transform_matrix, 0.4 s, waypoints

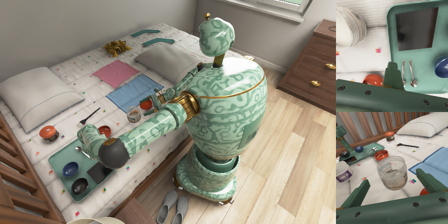R 500 213 87, 36 88 -32, 93 -38 0, 110. L 396 576 89, 16 -3 -99, 19 98 0, 0. Base. Camera -158 587 923, 48 -44 -76, -65 -76 2
right matrix: 0.120 0.927 0.356 0.500 0.292 -0.375 0.880 0.213 0.949 -0.002 -0.315 0.087; gripper: 0.110
left matrix: -0.968 0.194 0.157 0.396 0.191 0.981 -0.029 0.576 -0.159 0.001 -0.987 0.089; gripper: 0.000
base: 0.000 0.000 0.000

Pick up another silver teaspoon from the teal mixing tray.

right matrix: 0.120 0.928 0.353 0.500 0.292 -0.373 0.881 0.213 0.949 -0.003 -0.316 0.087
left matrix: -0.949 -0.272 0.162 0.453 -0.268 0.962 0.046 0.641 -0.168 0.000 -0.986 0.059; gripper: 0.030
